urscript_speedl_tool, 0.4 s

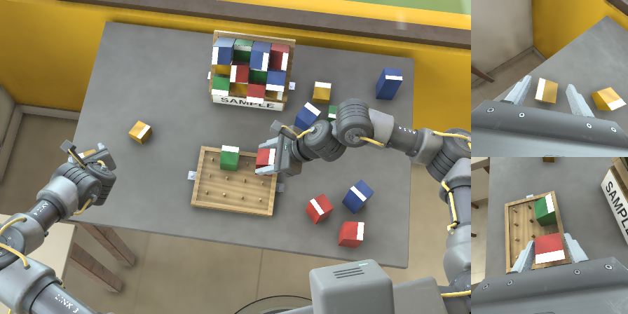R 64 1294 505, -64 77 9, 14 0 99, 56. L -384 1312 524, -33 71 62, 88 0 47, 70. Base. Camera 1366, 0 93 37, 100 0 0

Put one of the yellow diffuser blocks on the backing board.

speedl(in_tool([0.010, 0.000, -0.010, 0.00, 0.00, 0.00]), a=5) # right
rq_move(125) # right
speedl(in_tool([-0.042, 0.000, 0.041, 0.01, 0.00, 0.01]), a=5) # left
rq_move(181) # left
set_base([0.000, 0.000, 0.000])
